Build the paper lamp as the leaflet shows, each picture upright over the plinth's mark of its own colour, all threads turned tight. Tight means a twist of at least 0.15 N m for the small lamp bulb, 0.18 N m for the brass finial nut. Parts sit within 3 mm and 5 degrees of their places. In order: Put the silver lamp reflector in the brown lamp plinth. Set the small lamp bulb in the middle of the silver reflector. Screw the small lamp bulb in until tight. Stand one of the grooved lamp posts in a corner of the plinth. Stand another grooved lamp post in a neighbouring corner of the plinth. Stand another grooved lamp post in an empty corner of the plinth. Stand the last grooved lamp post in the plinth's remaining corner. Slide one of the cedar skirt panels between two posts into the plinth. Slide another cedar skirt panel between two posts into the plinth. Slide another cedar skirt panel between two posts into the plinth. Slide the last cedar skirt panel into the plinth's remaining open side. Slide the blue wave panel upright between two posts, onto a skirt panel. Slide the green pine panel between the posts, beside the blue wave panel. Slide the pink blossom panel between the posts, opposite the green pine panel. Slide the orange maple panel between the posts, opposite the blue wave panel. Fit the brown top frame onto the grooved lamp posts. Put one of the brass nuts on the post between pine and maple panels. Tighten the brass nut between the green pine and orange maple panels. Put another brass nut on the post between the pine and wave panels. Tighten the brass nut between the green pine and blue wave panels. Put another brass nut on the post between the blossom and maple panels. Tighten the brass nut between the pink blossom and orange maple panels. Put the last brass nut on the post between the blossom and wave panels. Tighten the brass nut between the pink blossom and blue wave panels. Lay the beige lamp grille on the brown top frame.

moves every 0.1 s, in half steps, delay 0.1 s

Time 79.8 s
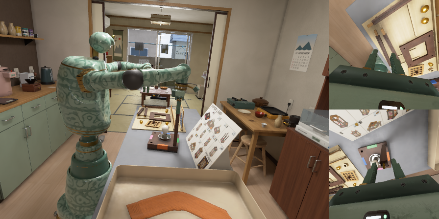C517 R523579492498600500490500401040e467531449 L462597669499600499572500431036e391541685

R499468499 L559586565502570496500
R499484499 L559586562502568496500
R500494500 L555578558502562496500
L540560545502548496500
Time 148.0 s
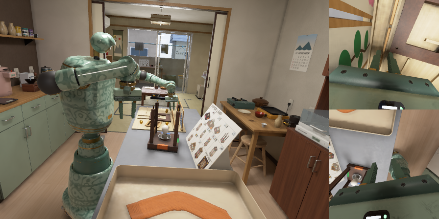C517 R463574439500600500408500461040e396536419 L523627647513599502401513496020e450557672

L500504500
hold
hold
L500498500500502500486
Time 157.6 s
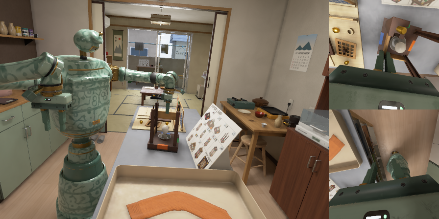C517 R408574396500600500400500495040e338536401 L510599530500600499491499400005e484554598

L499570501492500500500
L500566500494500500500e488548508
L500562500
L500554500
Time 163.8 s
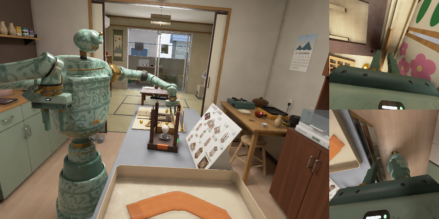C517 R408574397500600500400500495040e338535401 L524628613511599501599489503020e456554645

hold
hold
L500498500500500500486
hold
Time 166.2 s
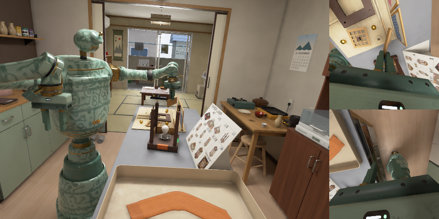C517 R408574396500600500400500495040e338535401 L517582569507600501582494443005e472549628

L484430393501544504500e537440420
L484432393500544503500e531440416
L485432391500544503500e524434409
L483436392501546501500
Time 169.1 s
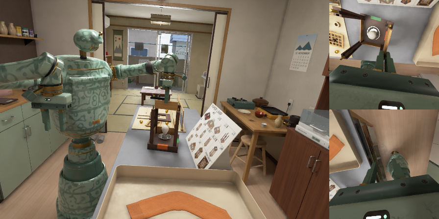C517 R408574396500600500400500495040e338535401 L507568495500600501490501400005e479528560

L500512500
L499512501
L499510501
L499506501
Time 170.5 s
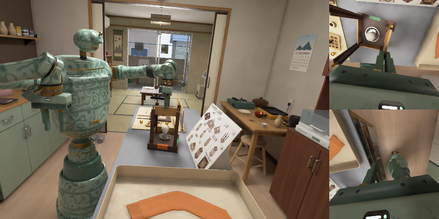C517 R408574396500600500400500495040e338535401 L507579495501600501491501400005e481533562

L497580500497500500500e508560509
L497580500494500500500
L499578501493500501500
L500574500490500501500
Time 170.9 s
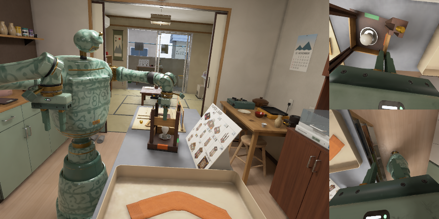C517 R408574396500600500400500495040e338536401 L507595495501600499491499400005e483545564

L500572500489500500500
L500570500492500500500
L499566499494500500500
L499562499
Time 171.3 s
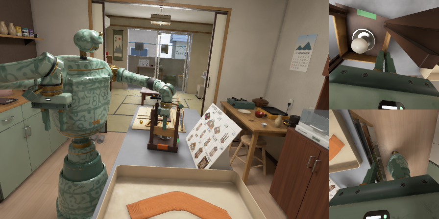C517 R408574397500600500400500495040e338536401 L507610495500600493491493401006e483556567

L499554499
L499542499
L499530499
L499518499497498500500
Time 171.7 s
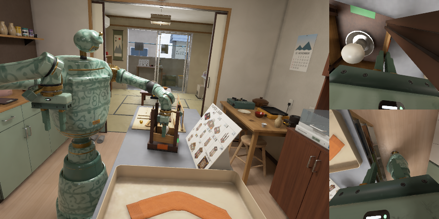C517 R408574397500600500400500495040e338536401 L507621495500600493491493401006e481562567

L500510497
hold
hold
hold
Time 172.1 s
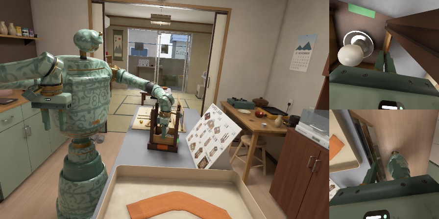C517 R408574397500600500400500495040e338536401 L506622495500600492491492401006e481564567

L500500500500500500500
hold
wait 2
L500500500500500500500
hold
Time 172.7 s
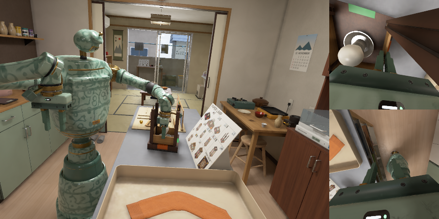C517 R408574397500600500400500495040e338536401 L506623495501600493491493401005e481564567

hold
hold
L500500500500500500514
hold
hold
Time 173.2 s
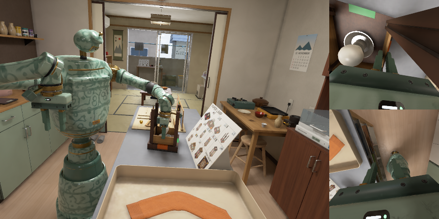C517 R408574396500600500400500495040e338536401 L506623495501600493490494401019e481563567

hold
L499496501
L500494500497500500500
L500488497
L499470499499500501500
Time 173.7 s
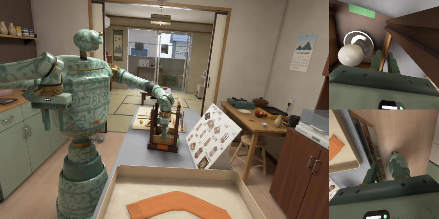C517 R408574396500600500400500495040e338536401 L507622495501600493491493401019e481563567

L497444500
L499416501
L499398501504500499500
L500386500507500499500
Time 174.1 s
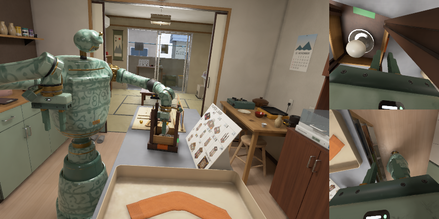C517 R408574396500600500400500495040e338536401 L506612495500600492491492401019e483558568

L500382503508500500503
L502392514510494502500
L505414531508484500500
L513454560506466497500
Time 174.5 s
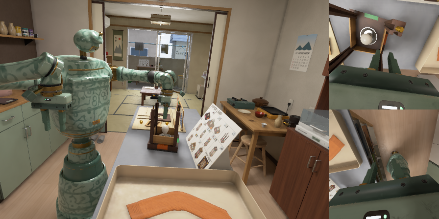C517 R408574396500600500400500495040e338536401 L507588496501600497493497400022e483542566

L519488587503450497500
L523514608500438497500
L524528618500432497500e507538606
L524532621499430496500
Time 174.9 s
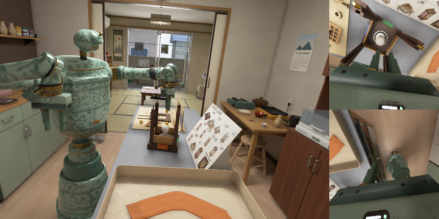C517 R408574396500600500400500495040e338536401 L510583512503600500525499403022e485540580

L524536621497430497500
L524540618497432497500
L524548615497434497500
L523556608496438496500
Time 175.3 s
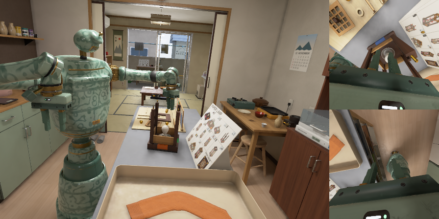C517 R408574396500600500400500495040e338536401 L515591537507600500568495427022e483548602

L521564607496438496500
L521568604496440496500
L521568604494440497500
L521564598494444497500
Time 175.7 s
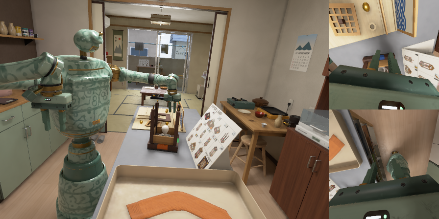C517 R408574396500600500400500495040e338536401 L520603559510600500593491463022e476556620

L519558587494450497500
L512544565497462497500
L509528544499474499500
L502512520499488499500
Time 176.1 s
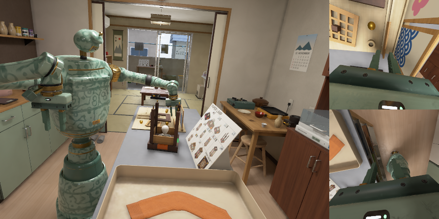C517 R408574397500600500400500495040e338536401 L524616577512599500599488499022e469560631

L500502506
hold
hold
L501512499
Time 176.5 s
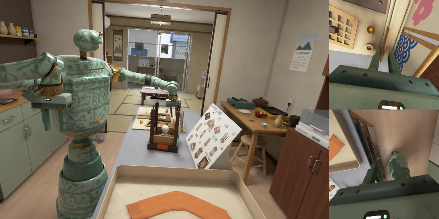C517 R408574396500600500400500495040e338536401 L524617579513599500599487504022e467560632

L504528499501500501500
L506544497
L507552499501502501500
L504544499
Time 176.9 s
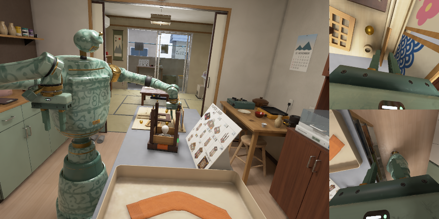C517 R408574396500600500400500495040e338536401 L525624579512599501599488504022e468562631

L503526500
L500512500
hold
hold
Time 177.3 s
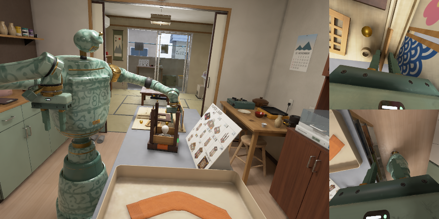C517 R408574397500600500400500495040e338536401 L526629579511599501599489503022e468565629

hold
L499498501500500500484
hold
hold
L501500501500500500497
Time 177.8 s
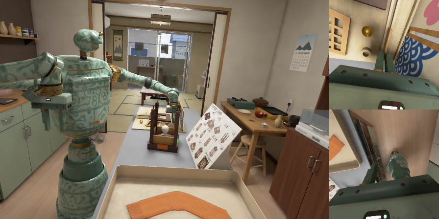C517 R408574396500600500400500495040e338536401 L525629579511599501599489503005e468565629

hold
hold
L501496499500500497507
L501494499
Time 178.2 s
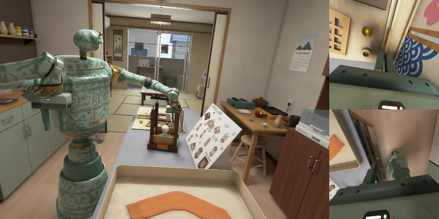C517 R408574396500600500400500495040e338536401 L525629579511599501599489503005e468565629

L501488499
L500482500
L497472500
L496458498
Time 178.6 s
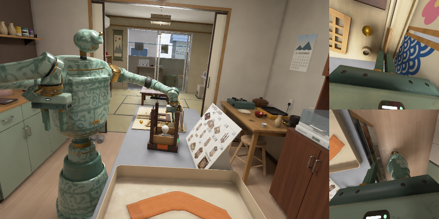C517 R408574396500600500400500495040e338536401 L526627579512599501599488503005e468564629

L496434490
L496412476500502503500
L498396460
L499390449501504504500
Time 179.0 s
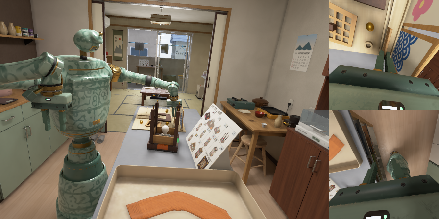C517 R408574397500600500400500495040e338536401 L525614576512599501599488503005e469560629

L499386443
L500386442500504503500
L500384442500504503500
L499384441501504504500e528426443
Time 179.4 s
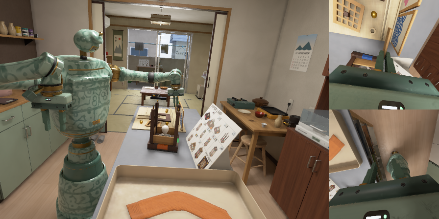C517 R408574396500600500400500495040e338536401 L525591565510599501599490500005e476551621

L499388438e524414436
L499392435500502503500e516414435
L499410424498504504500e515426420
Re500502500 L501436408498506504500e510438408
